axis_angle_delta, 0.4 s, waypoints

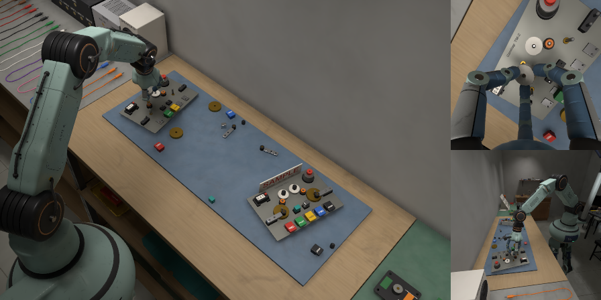R 294 -589 939, 24 -18 -95, -96 -18 -21, 24, tips 0 -18 145, 19 9 146, -19 9 146. Base. Camera -726 116 2085, 43 -47 -77, -72 -69 2

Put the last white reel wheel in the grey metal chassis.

position: 1.0 0.0 -2.0; rotation: 0.32 -0.25 -0.92 32.1; gripper: 1.0; thumb: 0.0 0.4 -0.2; index: -1.0 -0.3 -0.4; middle: 0.9 -0.3 -0.3
base: 0.0 0.0 0.0
